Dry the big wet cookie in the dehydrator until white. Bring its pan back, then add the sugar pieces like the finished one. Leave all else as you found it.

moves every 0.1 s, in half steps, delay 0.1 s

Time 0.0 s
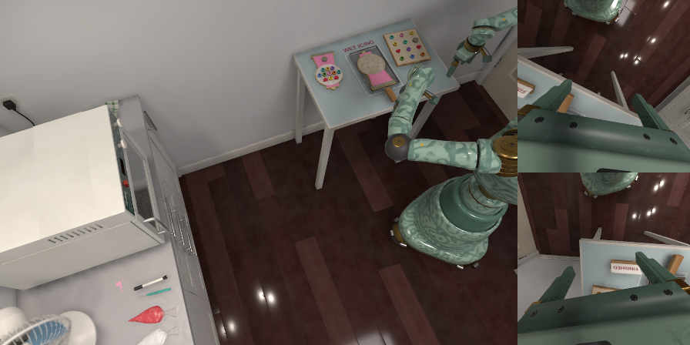C565 R693819512501600500419500442110e762745522 L628821464500600500419500442110e601776397

hold
R500494500 L500492498e496480498
R500478498e500476496 L502478498e494446498
R502460498e501456492 L502462500e496416498
R502448498e501446490 L502450498e498408498
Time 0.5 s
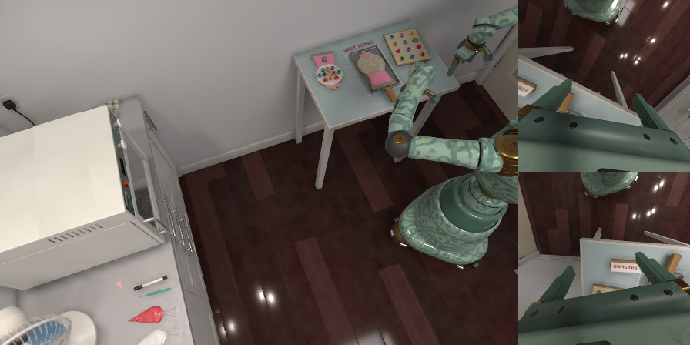C565 R693816512501600500419500442110e762743522 L628818464500600500419500442110e600771397

R502448498e501448490 L500446498e500414498
R500454500e501452492 L500452500e502428498
R500458500e501456492 L500458500e504436498
R500460500e499456492 L500460500e504438498
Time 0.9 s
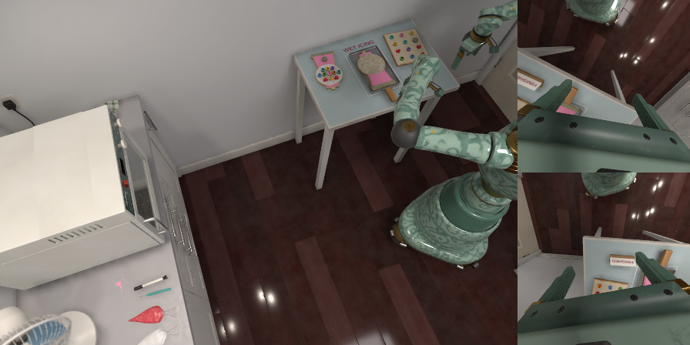C565 R693806512501600500419500442110e763732520 L628808464500600500419500442110e600753397

R500468498e499460494 L500468500e504444498
R500484500e496476496 L500482500e504460500
Le502480500
hold
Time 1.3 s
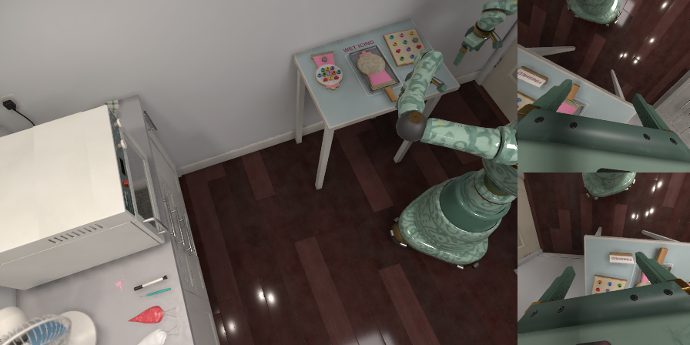C565 R693801512501600500419501442110e762725518 L628802464500600500419500442110e601742397

L500500500
hold
hold
L504498500
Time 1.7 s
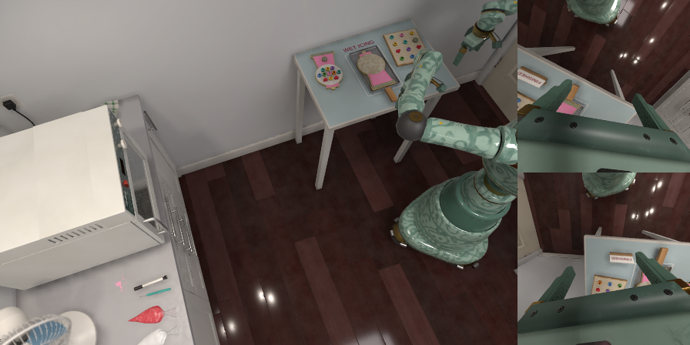C565 R693801512501600500419501442110e762725518 L628803464500600500419500442110e601742397

L510502503502502496500
L520510504503506490500
L530516506505510484500e500508500
L541518511508514481500e502508504
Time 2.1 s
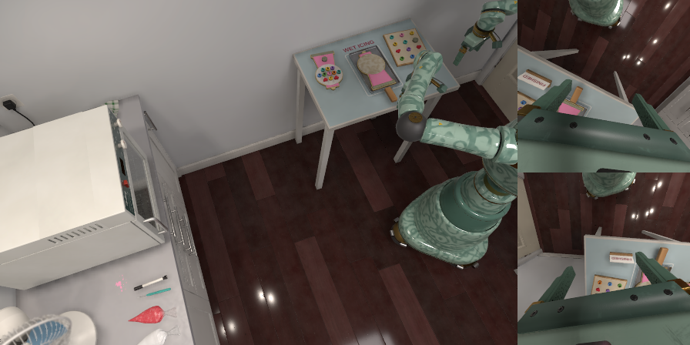C565 R693801512501600500419500442110e762725519 L631804465504600501417504444110e602743397

L551520516512516475500e502514502
L562524521516520471500e502522500
L568526526521522468500e504524502
L574522530527522466500e504528500
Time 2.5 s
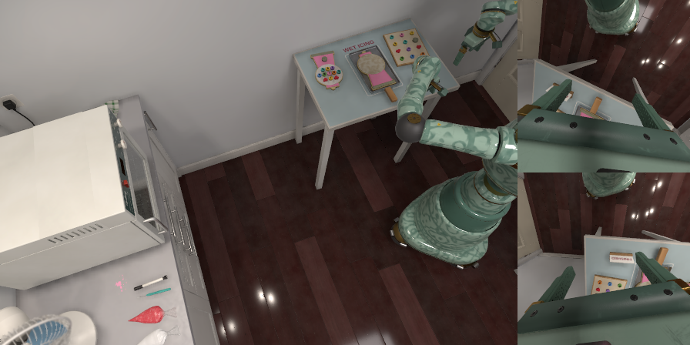C565 R693801512501600500419501442110e762725519 L642809469523597509413525457110e602746397

L577518536533522465500e504532496
L577514540539520465500e504534496
L572508546545518466500e506536497
L568504552553514470500e507540493
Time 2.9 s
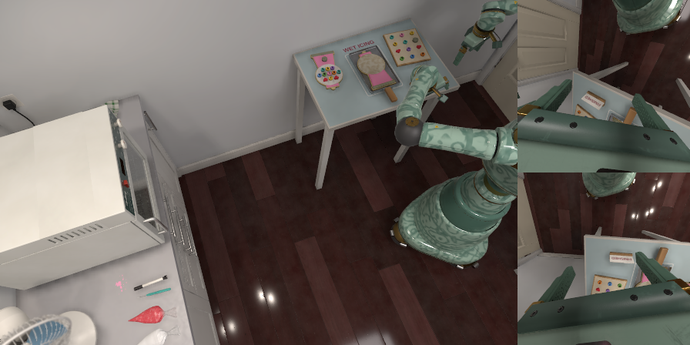C565 R693801512501600500419501442110e762725518 L658813477548584525418553480110e603752398

L558498555558508475500e509540493
L546494556562502481500e509540493
L529492557563494487500e511542491
L513492555563488493500e511544489
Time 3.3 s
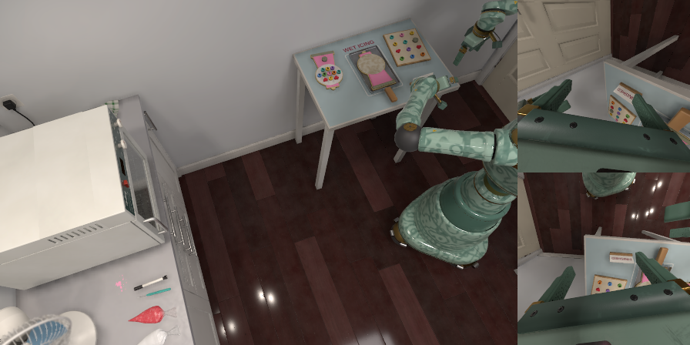C565 R693801512501600500419501442110e762725519 L669813488562558552428568510110e605760397

L498492552562480501500e513542489
L482496545559474509500
L471500536555468515500e515540487
L458506527547464520500e515540487
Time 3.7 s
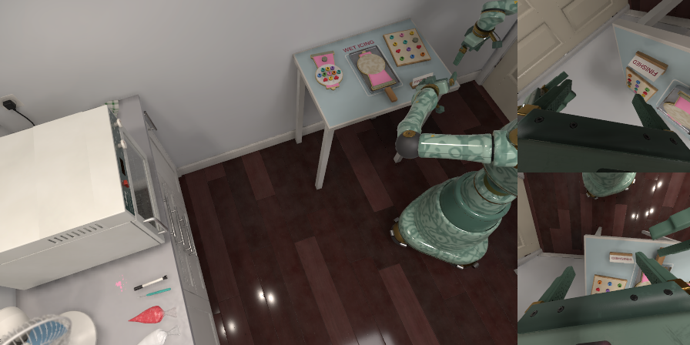C565 R693801512501600500419500442110e762725518 L668812499552531579423558528110e607768395

L444516517538458525500e515538487
L439520507532456529500e515536487
L438524495524454530500
L439528487515456531500
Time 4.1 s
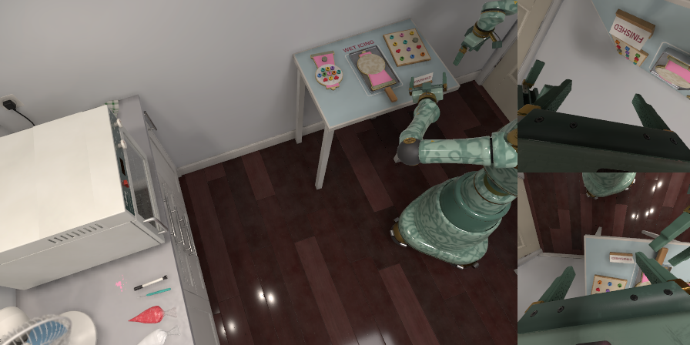C565 R693801512501600500419501442110e762725519 L656815502522515596408536516110e611776393

L442530479510458529500
L446532473504462528500
L452532470498464526500e513520489
L458530470496468522500e511516493
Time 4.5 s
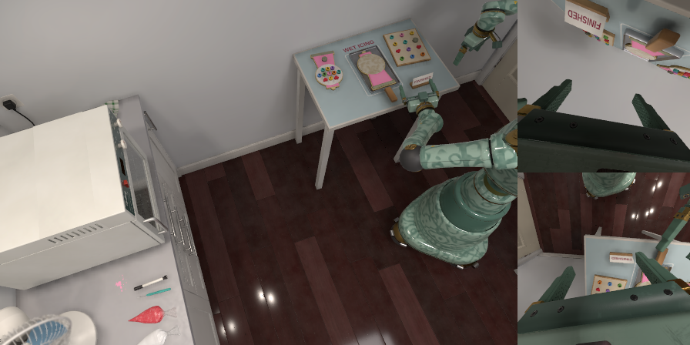C565 R693801512501600500419500442110e762725519 L643822497488511599402513487110e614783389

L466526471495474518500e511514493
L472522474495480516500e509512493
L480514480495484512500e506508495
L487510487497490508500e504508498
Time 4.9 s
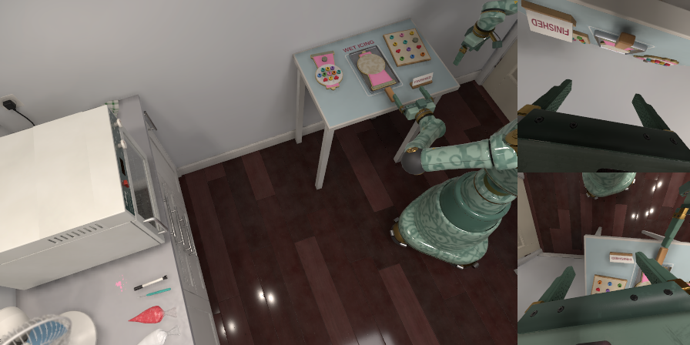C565 R693801512501600500419500442110e762725518 L638827492473512596404502473110e616785388

L495504494
L498502498500498500500
hold
hold
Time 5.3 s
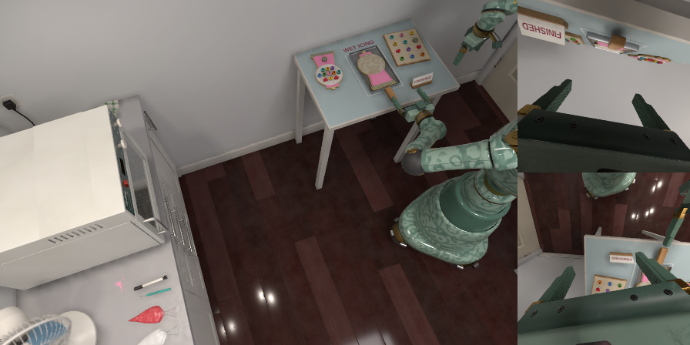C565 R693801512501600500419501442110e762725519 L636828491469512594405500469110e616786388

hold
L493520517500500500460
L483544537500500500460
L478564552500500500460
L475572558498500500472
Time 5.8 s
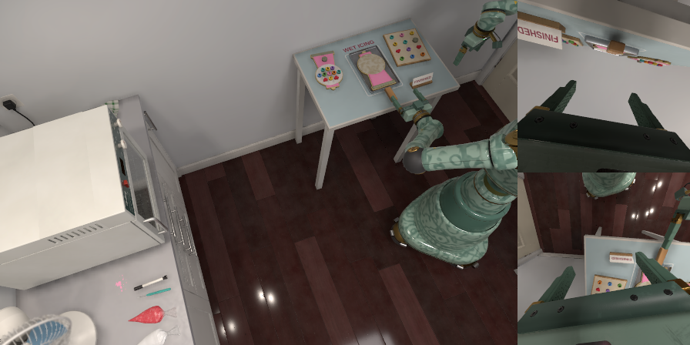C565 R693801512501600500419501442110e762725518 L635832495469512594405500469080e619788391

L475570560
L477562558
L482546551
L484530543
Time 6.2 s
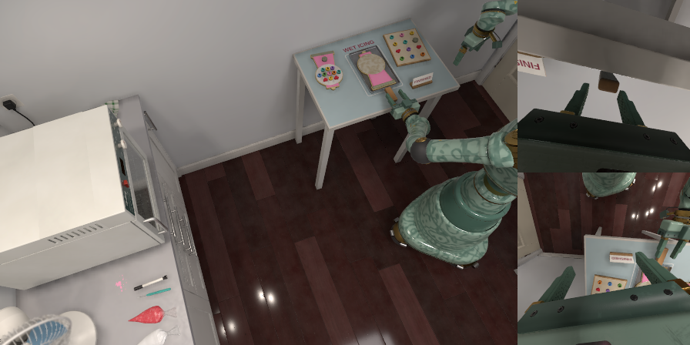C565 R693801512501600500419501442110e762725519 L629846507469512594405500469052e629793403

L487516537
L489508535
L492504521
hold
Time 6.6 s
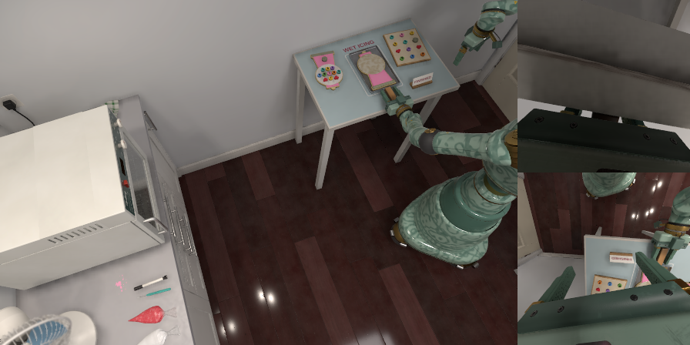C565 R693801512501600500419501442110e762725518 L626850516469512594405500469052e638794412

hold
L500498498500500500460
L500498500500500500460
L500498500500500502460
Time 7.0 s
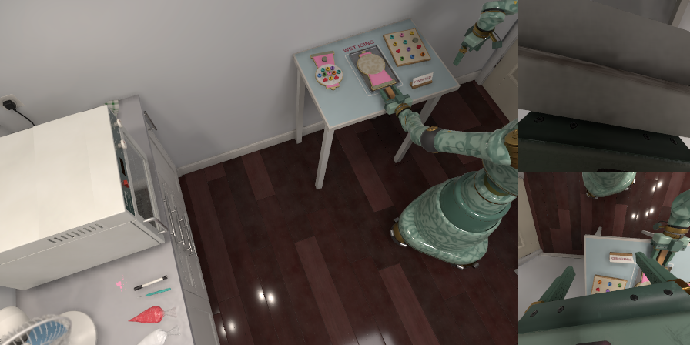C565 R693801512501600500419501442110e762725518 L626851517469513594405500469050e639794413

L500498500500500500473
hold
L500492500
L502482500e484490499
